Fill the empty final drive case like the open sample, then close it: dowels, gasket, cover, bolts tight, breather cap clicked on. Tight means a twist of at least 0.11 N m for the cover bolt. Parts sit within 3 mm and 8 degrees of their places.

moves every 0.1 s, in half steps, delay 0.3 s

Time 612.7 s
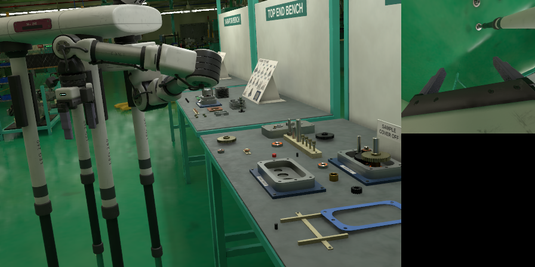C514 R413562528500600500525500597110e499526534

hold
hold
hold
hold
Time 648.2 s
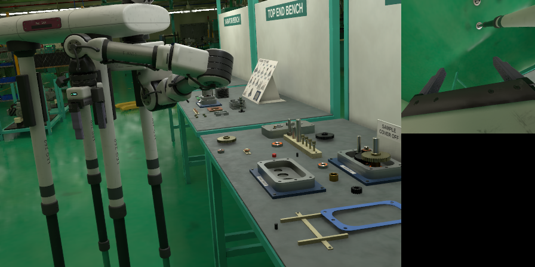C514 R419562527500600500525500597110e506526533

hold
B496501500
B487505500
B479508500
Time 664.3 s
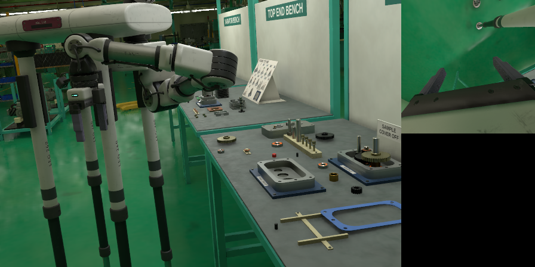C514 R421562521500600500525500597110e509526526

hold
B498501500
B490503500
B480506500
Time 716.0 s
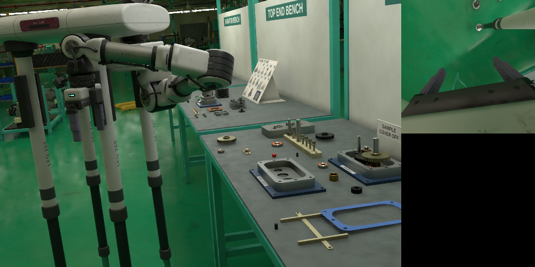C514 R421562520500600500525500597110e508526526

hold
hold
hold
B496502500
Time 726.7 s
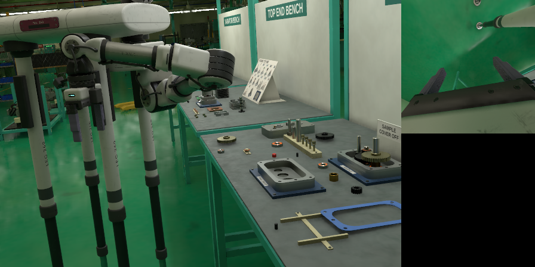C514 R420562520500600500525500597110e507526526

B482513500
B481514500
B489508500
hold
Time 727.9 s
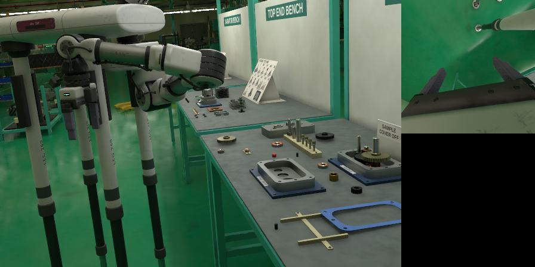C514 R415562527500600500525500597110e502526532

B488503500
B479506500
B478507500
B488504500
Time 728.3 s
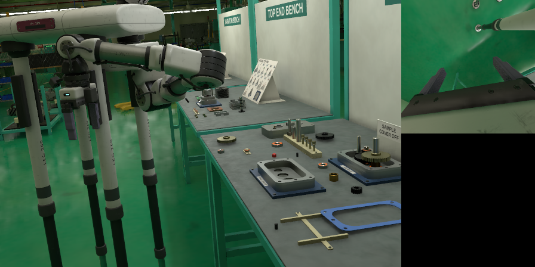C514 R414562527500600500525500597110e501526533

hold
hold
hold
hold
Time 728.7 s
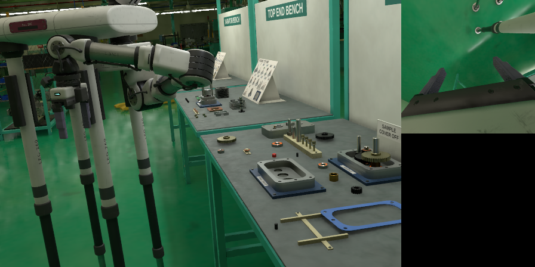C514 R407562532501600500525500597110e495526537

hold
hold
hold
hold
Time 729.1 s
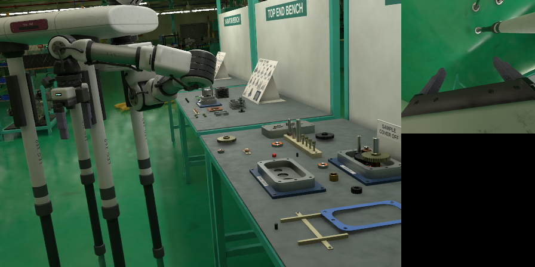C514 R408562531500600500525500597110e495526536

B504499500
B513496500
B522494500
B521494500
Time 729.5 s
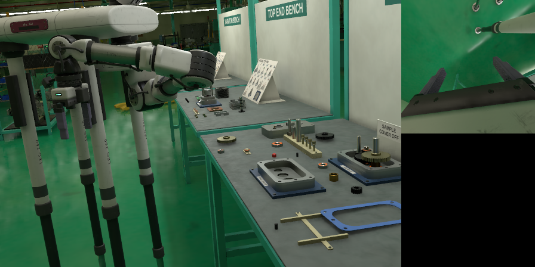C514 R408562531500600500525500597110e495526536

hold
hold
hold
hold
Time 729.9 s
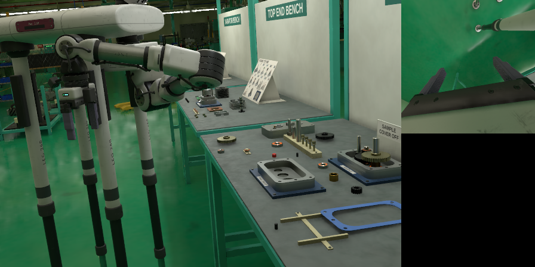C514 R416562526500600500525500597110e502526532

hold
hold
hold
hold
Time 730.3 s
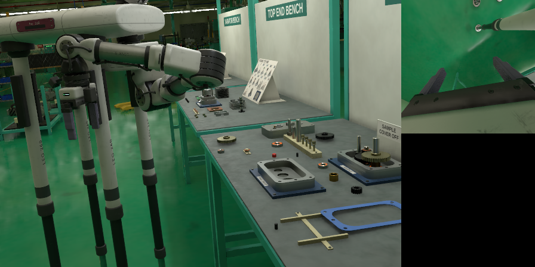C514 R414562527500600500525500597110e502526532

hold
B496501500
B486505500
B478508500
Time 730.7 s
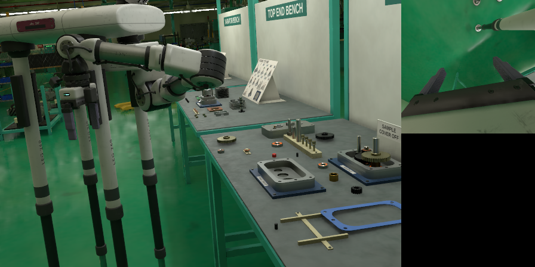C514 R415562527500600500525500597110e502526532

B479507500
hold
hold
hold
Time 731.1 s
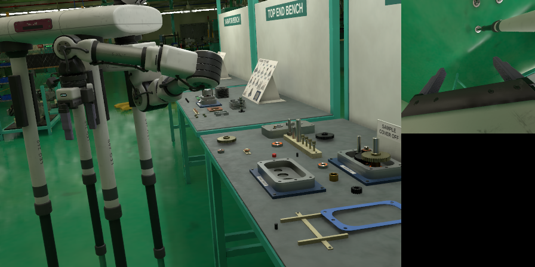C514 R409562531500600500525500597110e495526537

hold
hold
hold
hold
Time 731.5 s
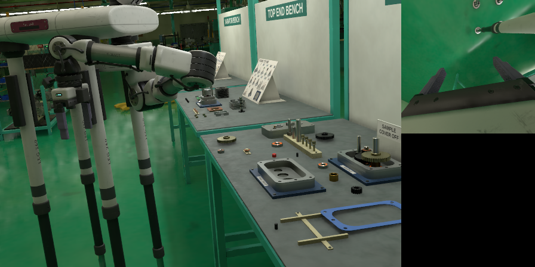C514 R408562531500600500525500597110e495526537

hold
hold
B504498500
B514493500
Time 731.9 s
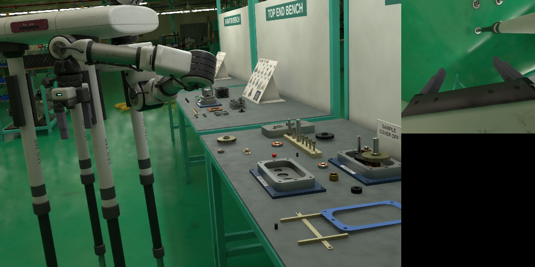C514 R408562531500600500525500597110e495526537

B523489500
B522490500
B512495500
hold
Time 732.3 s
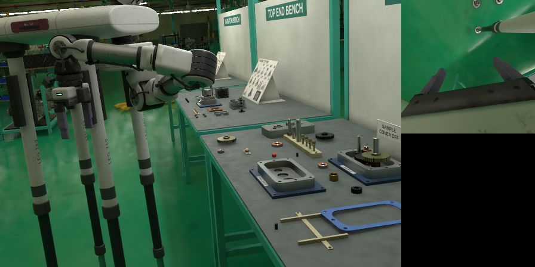C514 R411562529501600500525500597110e499526533

hold
hold
hold
hold
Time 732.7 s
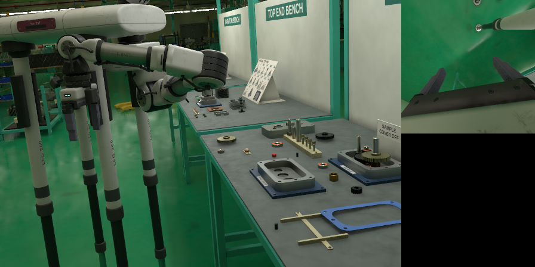C514 R415562526500600500525500597110e502526531

hold
B496502500
B487505500
B478509500
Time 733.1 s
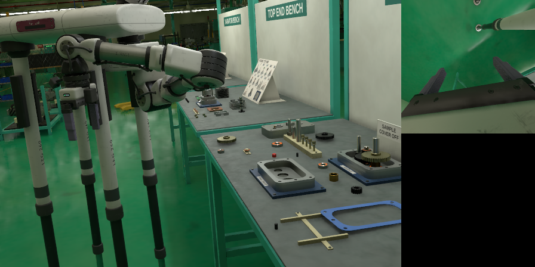C514 R415562526500600500525500597110e502526531

B476510500
B485506500
hold
hold
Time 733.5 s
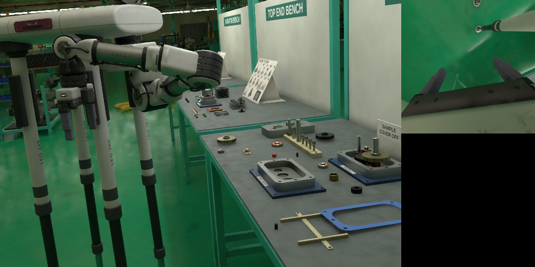C514 R411562529500600500525500597110e498526534

hold
hold
hold
hold
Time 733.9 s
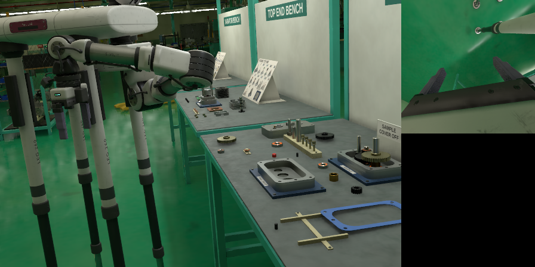C514 R407562531500600500525500597110e494526537

hold
hold
B502499500
B511497500
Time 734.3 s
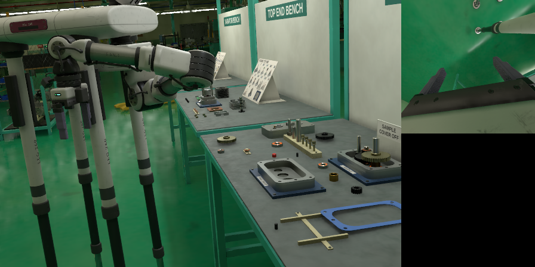C514 R407562531500600500525500597110e494526537

B522495500
B524495500
B515497500
hold
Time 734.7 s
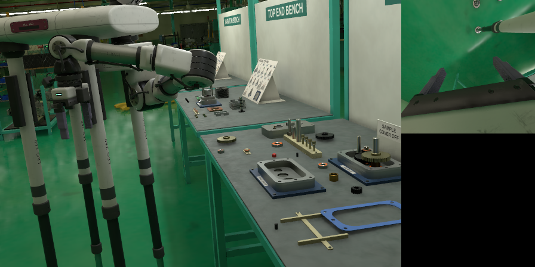C514 R411562529501600500525500597110e498526534

hold
hold
hold
hold
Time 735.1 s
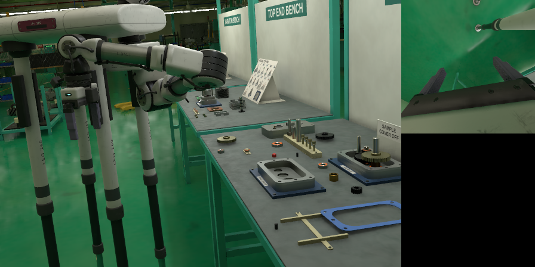C514 R415562527500600500525500597110e502526533

hold
B498500500
B489502500
B480504500
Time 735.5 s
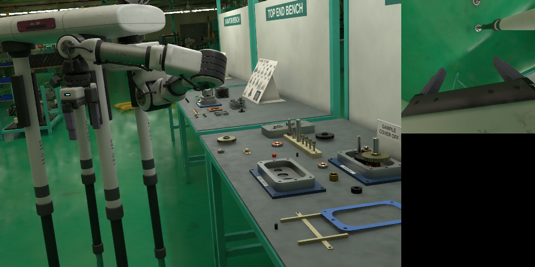C514 R415562527500600500525500597110e502526533

B478504500
B487502500
hold
hold
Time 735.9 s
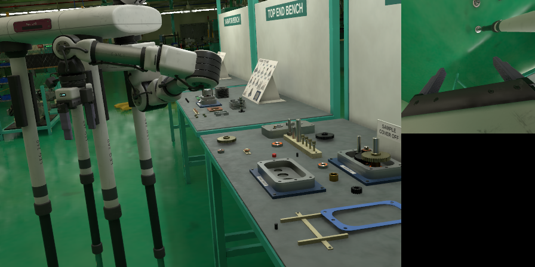C514 R410562530500600500525500597110e498526535

hold
hold
hold
hold
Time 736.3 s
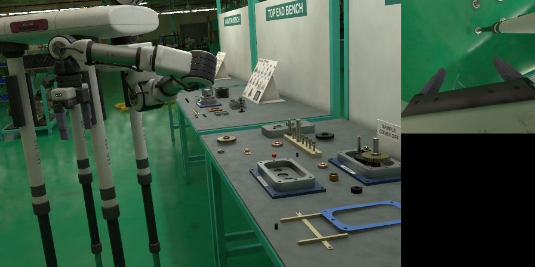C514 R408562530500600500525500597110e495526536

hold
hold
B497502500
B489506500
B481511500
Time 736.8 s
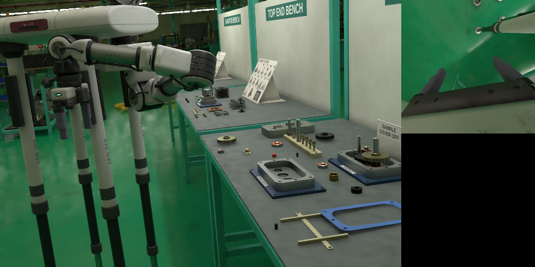C514 R408562530500600500525500597110e495526536

B479512500
B487508500
hold
hold
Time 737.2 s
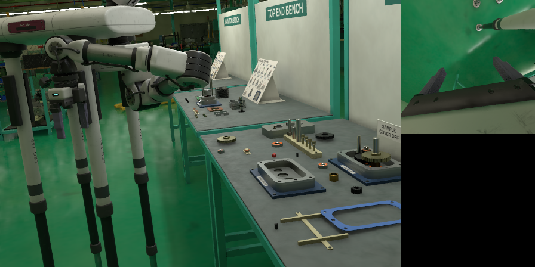C514 R402562536500600500525500597110e490526541

hold
hold
hold
hold
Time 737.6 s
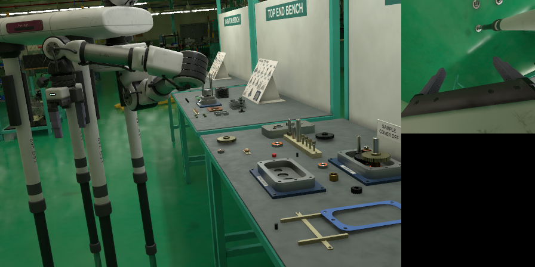C514 R402562536500600500525500597110e489526542

hold
B506497500
B515491500
B522487500
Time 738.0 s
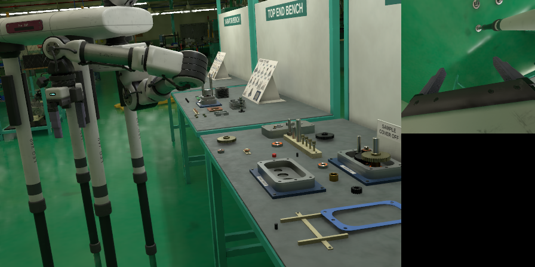C514 R402562536500600500525500597110e489526542

B519489500
hold
hold
hold
